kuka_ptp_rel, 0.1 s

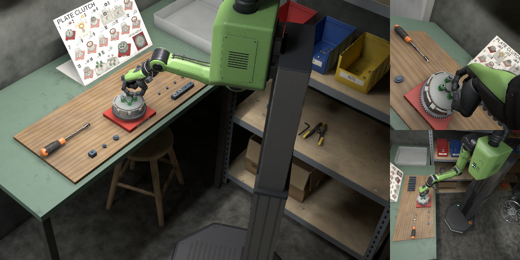R joints -5 11 106 -65 17, 458 -232 966, 0 0 -100, 97 -23 0, 0, tips 14 36 107, 24 53 109, 7 45 70, -10 42 62. Torso joints 931. Base. Camera -65 1304 2317, 13 -71 -69, -98 -21 4

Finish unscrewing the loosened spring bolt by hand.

PTP_REL {A1 0.01, A2 -0.07, A3 0.04, A4 -0.04, A5 -0.07}
SET_thumb({thumb_x -2.6, thumb_y -1.9, thumb_z 0.2})
SET_index({index_x 0.6, index_y 2.3, index_z 0.2})
